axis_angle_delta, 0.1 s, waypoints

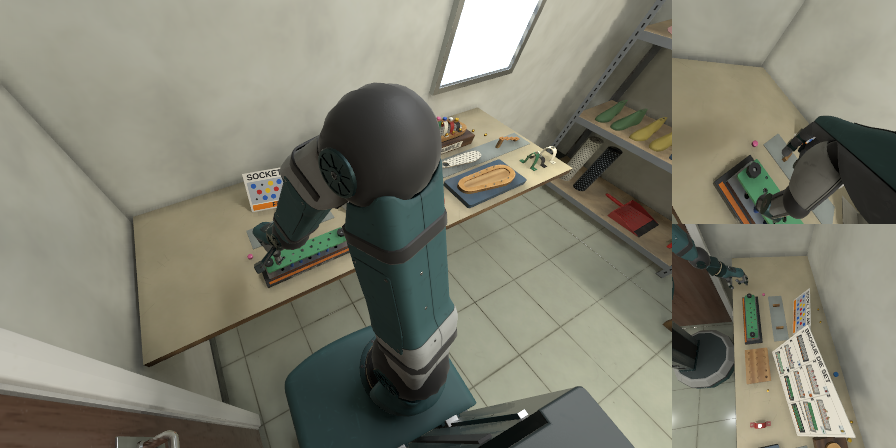R 458 153 973, 3 1 -100, 95 32 3, 40, tips 16 9 124, 15 84 125, 6 43 74. Base. Head -23 52. Camera 9 144 1621, 57 -24 -79, -38 -92 0

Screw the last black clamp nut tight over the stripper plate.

done
